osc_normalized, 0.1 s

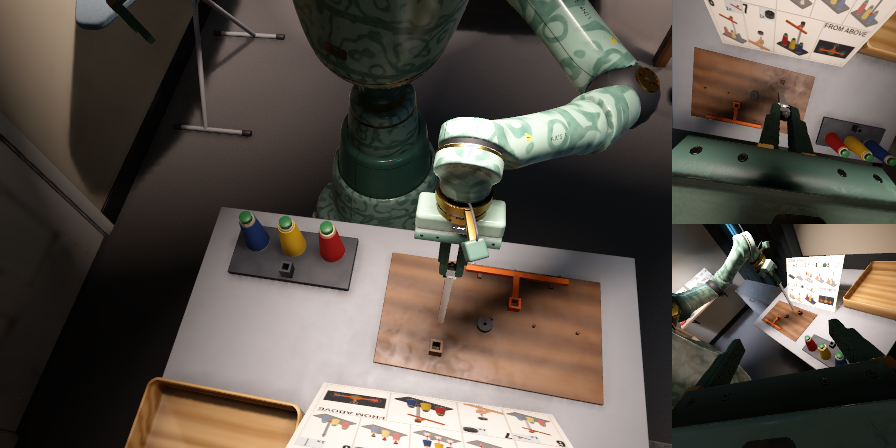R 400 -73 516, 7 91 -40, 96 -18 -23, 110. L 421 464 320, 22 13 -97, 48 -88 -1, 11. Base. Camera 719 589 1020, -31 -38 -87, -64 76 -10

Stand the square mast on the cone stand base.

[0.000, 0.000, 0.000, 0.000, 0.000, 0.000, -1.00, 0.000, 0.000, 0.000, 0.000, 0.000, 0.000, 0.99, 0.000, 0.000, 0.000]
